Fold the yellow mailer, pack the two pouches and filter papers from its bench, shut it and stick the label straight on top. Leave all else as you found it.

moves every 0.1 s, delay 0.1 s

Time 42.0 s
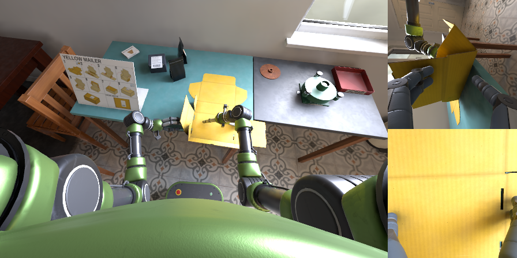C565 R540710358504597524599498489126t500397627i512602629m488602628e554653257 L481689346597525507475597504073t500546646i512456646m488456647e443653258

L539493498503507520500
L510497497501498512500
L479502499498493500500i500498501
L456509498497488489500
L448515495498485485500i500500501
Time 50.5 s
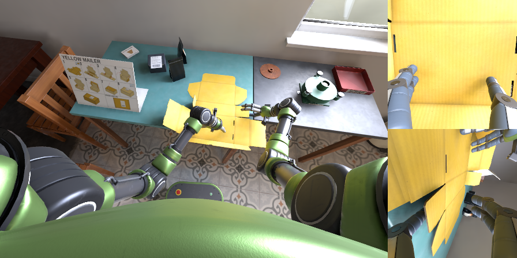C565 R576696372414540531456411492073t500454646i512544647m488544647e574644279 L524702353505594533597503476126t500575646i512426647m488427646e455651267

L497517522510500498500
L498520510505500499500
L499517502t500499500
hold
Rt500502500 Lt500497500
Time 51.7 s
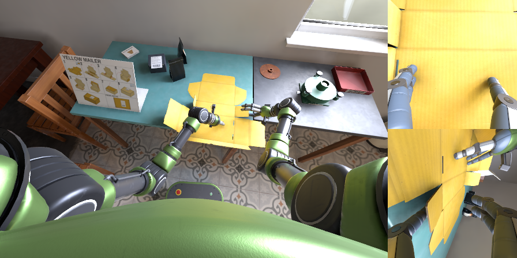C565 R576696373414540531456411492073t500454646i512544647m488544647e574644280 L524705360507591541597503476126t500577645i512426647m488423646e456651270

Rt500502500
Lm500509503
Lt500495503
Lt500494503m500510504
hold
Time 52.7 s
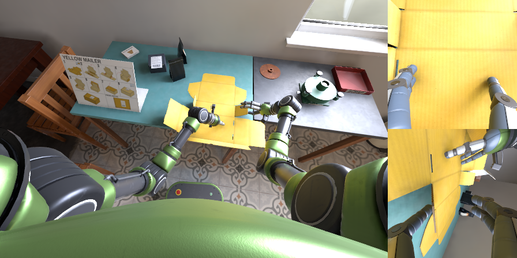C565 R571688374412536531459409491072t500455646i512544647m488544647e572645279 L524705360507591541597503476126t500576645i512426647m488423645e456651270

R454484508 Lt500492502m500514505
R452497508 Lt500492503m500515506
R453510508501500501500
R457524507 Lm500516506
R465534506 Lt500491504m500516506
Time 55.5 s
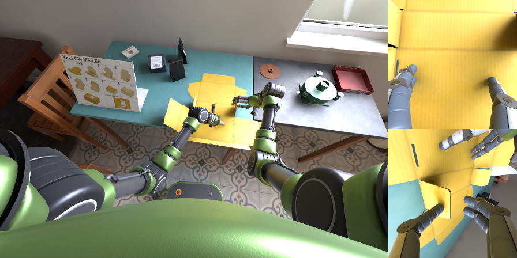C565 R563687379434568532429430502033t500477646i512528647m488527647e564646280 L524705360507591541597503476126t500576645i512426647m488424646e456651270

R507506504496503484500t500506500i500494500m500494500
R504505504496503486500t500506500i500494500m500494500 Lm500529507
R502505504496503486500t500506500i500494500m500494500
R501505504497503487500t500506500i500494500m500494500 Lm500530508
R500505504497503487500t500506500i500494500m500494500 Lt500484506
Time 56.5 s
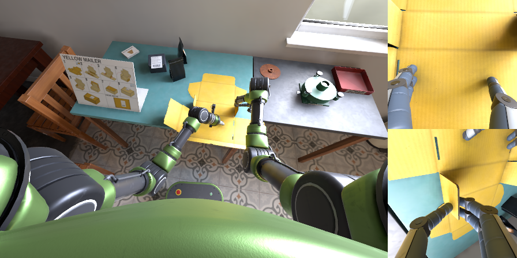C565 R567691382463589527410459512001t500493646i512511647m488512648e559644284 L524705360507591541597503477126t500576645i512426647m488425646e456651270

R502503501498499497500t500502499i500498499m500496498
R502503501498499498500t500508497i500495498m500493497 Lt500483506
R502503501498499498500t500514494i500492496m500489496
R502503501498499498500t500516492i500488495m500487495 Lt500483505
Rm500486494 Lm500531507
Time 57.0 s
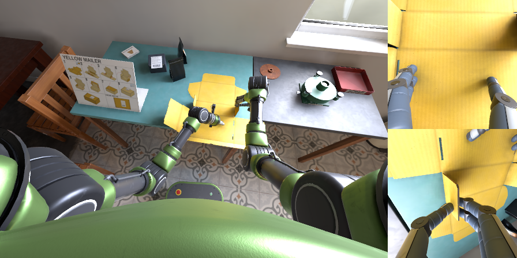C565 R568692382465590525408462512000t500496645i512511647m488511647e559644286 L525705360507591541597503476126t500575646i512426647m488425646e456651270

R500502501
Rt500513493
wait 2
R497496492503500499500 Lm500532506
R494490482506500499500 Lt500485505
R492487472509500498500
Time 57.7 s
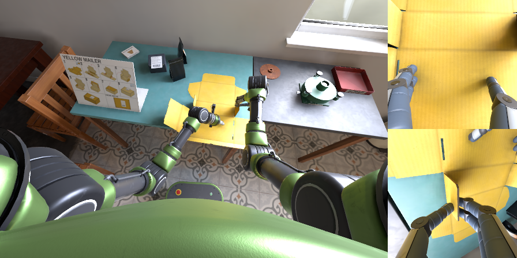C565 R567691380467590527408463511000t500496645i512510647m488511647e558645282 L524705360507591541597503476126t500574646i512426647m488426646e456651269

R490487466510500499500
R490491463510500499500
R490496462510500499500
R490501462509501499500 Lt500485505
R489506462509501499500
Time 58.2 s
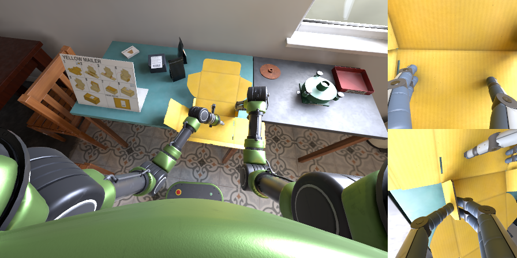C565 R564687369469587539407464506000t500495645i512510647m488511647e555652263 L524705360507591541597503476126t500575646i512426647m488427647e456651270

R489511464509501500500 Lm500530507
R490516465508501500500i500487494m500487495
R492521467507500500500
R493523471505498500500
R495518479503498500500 Lt500486505
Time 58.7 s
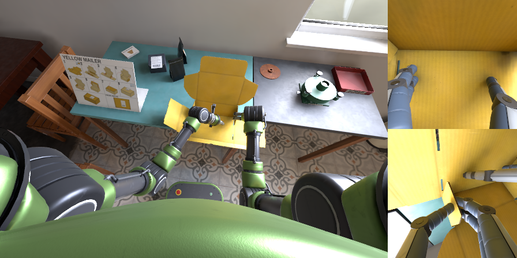C565 R561691356471581550407465503000t500496644i512511648m488511647e553654242 L524705360507591541597504476126t500574646i512426647m488427647e456651270

Rt500512495i500486493
hold
Lm500529507
hold
hold
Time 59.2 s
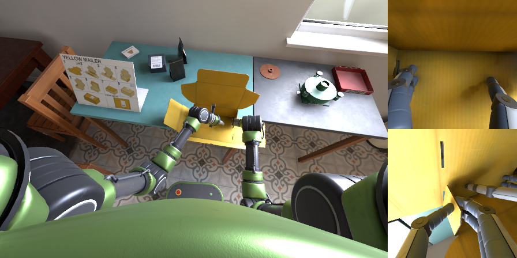C565 R560695352470580552406465501000t500496645i512511648m488511647e553654238 L524705360507591541597504476126t500574646i512426647m488427647e456651270

R500506495499498500500t500520488i500479488m500481491 Lt500488501i500508500m500516502
R500509494t500527483i500473484m500475488 L498513498t500488500i500512500m500513500
R500509493499498500500t500527482i500472483m500475487 L498506498m500512500
R499507495t500526483 L498495498t500485501i500508499m500515501
R498505496499500501500t500525484m500474487 L497479497t500489502i500503499m500511502
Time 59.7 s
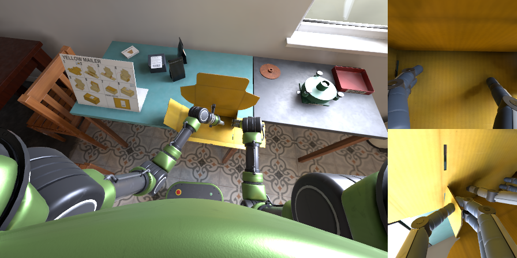C565 R560696351470580552406465499000t500498643i512511648m488511647e553653236 L524704359507591540597503476111t500565645i512440647m488434645e456651269

R497505496498502501500 L495463496501501501500t500491502i500503500m500510502
R495505497498506502500 L489452493503503501500t500492502i500504501m500507502
R493505498497509503500 L479451488504506502500t500480501i500514501m500516502
R490506500496513504500 L466455482506509504500t500495501i500503501m500504501
R489506501496515505500 L455459478508512505500t500504499i500497499m500499499
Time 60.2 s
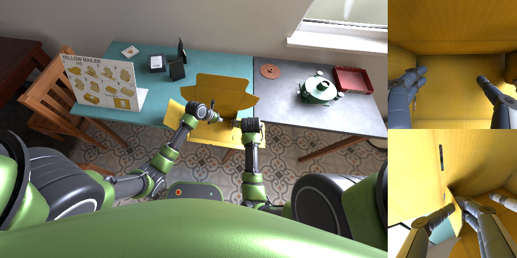C565 R558696351472580554408463508000t500498643i512511647m488511647e553653237 L518688357507590544596506471084t500549647i512449648m488447648e453652265

R488507502496517505500t500524485i500471482 L448463476510514506500
R488507502495518506500 L444466476511516506500
R489508503495518506500 L441469477511517506500
R489509504494518506500t500522486m500473486 L437473479512519506500
R489509504494518506500 L434480482513523505500
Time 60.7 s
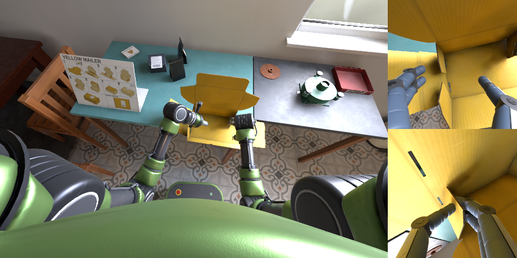C565 R555697353480580557416457531000t500499642i512511647m488511647e554654241 L496674348512583555586519453100t500559646i512442647m488442646e444654251

R489510505494518505500 L432488484515526505500
R490510505494518506500t500521489i500469481 L431500485517530505500
R490511505494517505500t500524484i500474486 L432511486521532505500
R493511503495512504500 L435521486524534505500
L439527486527534504500
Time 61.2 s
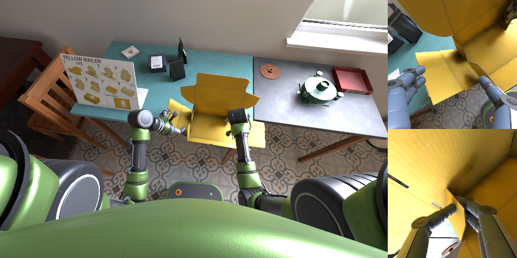C565 R552697356489582557429454552000t500501641i512513648m488512647e553654248 L469674343532568566560539430100t500559646i512442647m488442646e444653236

R497510499497502502500 L442529488529533505500
L445530491531532506500
L451534493530532505500
L460539492527534503500
L479546485519534498500
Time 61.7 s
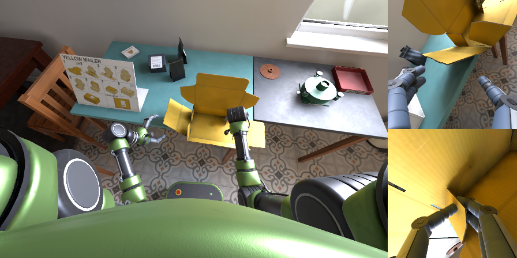C565 R551697356489582556430453555000t500501641i512513648m488513647e553654249 L448685339561542567524571434100t500559646i512442647m488442646e450653237

L498549477511533493500
L517544475504528490500
L527536480500522491500
L532524495499514494500
L531514509
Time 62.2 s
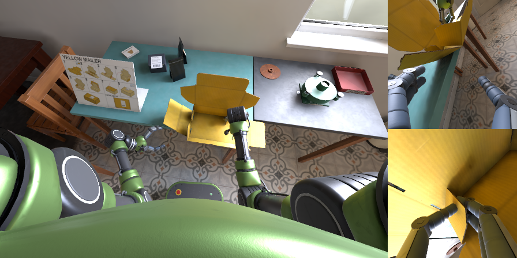C565 R551697356489582556431453555000t500501641i512513648m488513647e553654249 L455702331586528542507575435100t500559646i512442647m488442646e446654245

L523507513
hold
hold
hold
hold
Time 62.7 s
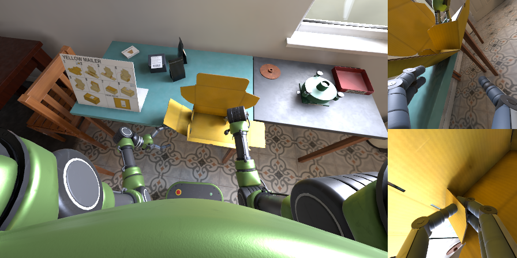C565 R551697356489582556431453555000t500501641i512513648m488513647e553654249 L459703334587528541506575434100t500559646i512442647m488442646e445654247

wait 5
L511494503499500500500
R499509496 L522486506
L530478504499500500500
L532475501
L533474497500499500500
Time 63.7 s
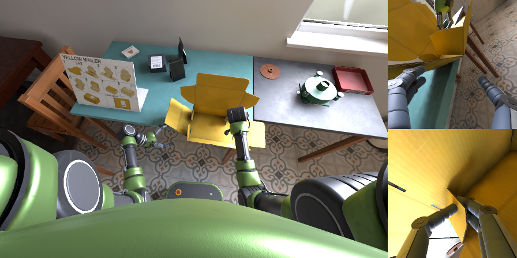C565 R551697355489582556431453555000t500501641i512513648m488513647e553654248 L467698335587529540506574433100t500559646i512442647m488442646e445654244

R498509497 L534476494500498500500
L536479493500496499500
L538483493500494499500
L540486493500492499500
L539488493500491500500
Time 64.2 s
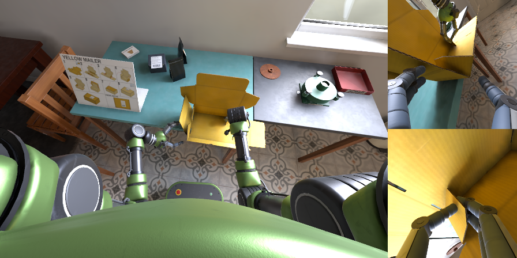C565 R551697355489582556430453555000t500501641i512513648m488513647e553654249 L482690333584529546510574434100t500559646i512442646m488442646e446652234

L528492494
hold
L506499499501499499500
L502500500i500501501
hold
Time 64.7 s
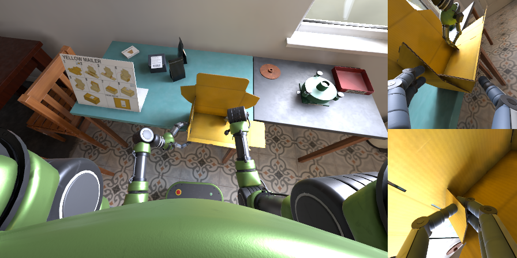C565 R551697355489582556430453555000t500501641i512513648m488513647e553654249 L489688332581528551515574435101t500559646i512441646m488442646e444652229

Li500502501
L501500501501501500500t500492500i500509500m500509500
L502500503503501500500t500488500i500512500m500513500
L502500506505502499500t500488500m500513500
L502501507506502498500t500502500i500512500m500505500
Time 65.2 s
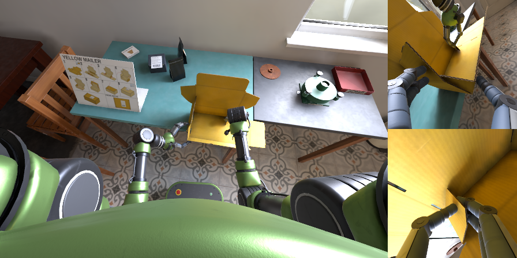C565 R551697355489582556430453555000t500501641i512513648m488513647e553654249 L489687333582526551515576437084t500550646i512445646m488452646e444652230

L502500507506503498500t500495500i500505501m500504500
L502500507506503498500i500504501
L503500508507503498500t500492500i500504501m500503500
L503499509507502498500t500493500i500505500m500504500
L503499509507502498500t500495500
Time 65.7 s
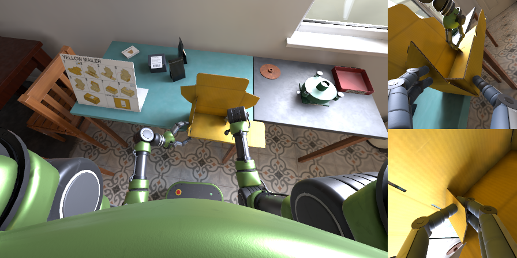C565 R551697355489582556430453555000t500501641i512513648m488513647e553654249 L490687335584518550516581443075t500546646i512450647m488457646e444652232

L502499509506502498500
L503499508506503501500
L505499507506503506500t500494500i500506501m500504500
L507500504506504512500
L509500502506504519500m500504500
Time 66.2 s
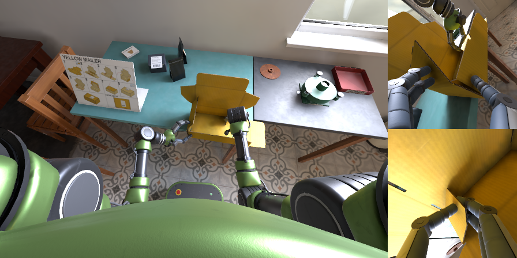C565 R551697355489582556430453555000t500501641i512513648m488513647e553654249 L491687338586517549512585449068t500542646i512453647m488461646e444652234

L510501501506504523500
L511503501507505526500i500504500m500501500
L511506501506506525500t500499500i500502500m500500501
L511508502506506524500t500501500
L509510502505505521500t500502500i500501500m500501500
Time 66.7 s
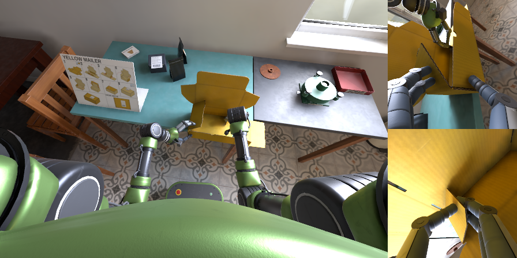C565 R552697356489582556430453554000t500501641i512513648m488513647e553654249 L494689337580540545481588456066t500540645i512453647m488460647e441653235

L508511502505504519500t500502500m500501500
L507512502504503517500t500502500m500501500
L507511502504502516500m500501500
L505509502503502516500
L503506502501503517500i500499500
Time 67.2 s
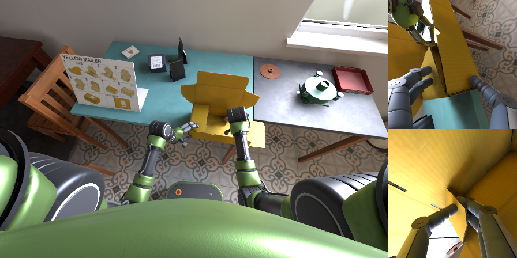C565 R552697356489582556431453555000t500501641i512513648m488513647e553654249 L496692337571555544459583462071t500542645i512454647m488455646e439653237

L500503502498504520500t500501501
L498499503496505523500
L497497503496507523500t500501500
L496496504497510521500
L496497506499513517500
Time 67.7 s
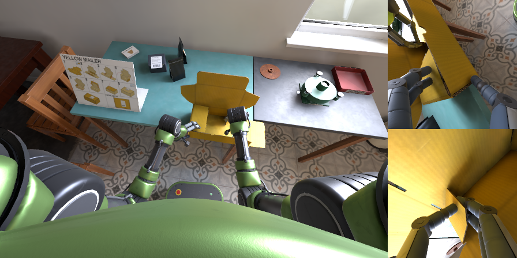C565 R551697356489582556431453555000t500501641i512513648m488513647e553654249 L495692337556574538436567464073t500544646i512453647m488456646e441654245

L497499508500516513500m500503501
L498500510501519508500
L499502511501522504500
L500503513501523501500t500501500i500503500m500499501
L501504513501524499500i500504500
